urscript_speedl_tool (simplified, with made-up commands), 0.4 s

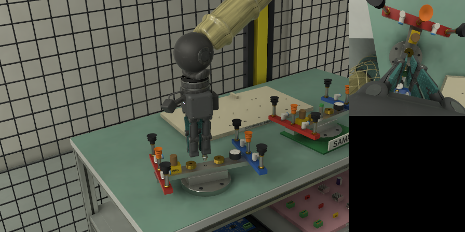R 26 466 858, 0 100 0, -24 0 97, 10. Base. Camera 570, -3 41 91, 100 7 0

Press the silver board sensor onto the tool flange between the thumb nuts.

speedl(in_tool([0.004, -0.002, 0.012, 0.00, 0.00, 0.00]), a=5)
rq_move(255)
set_base([0.000, 0.000, 0.000])
